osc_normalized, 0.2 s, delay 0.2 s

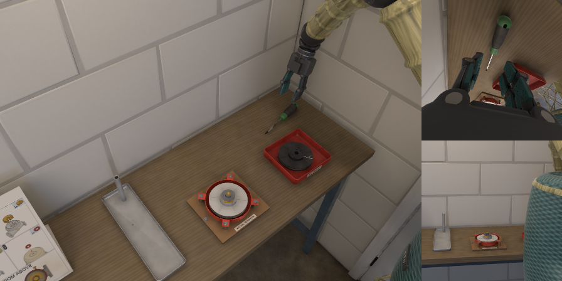R 629 -559 126, 10 34 -94, -96 30 1, 46. Base. Camera 462 503 1042, 28 -59 -76, -91 -42 0

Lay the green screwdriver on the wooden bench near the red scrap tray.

done
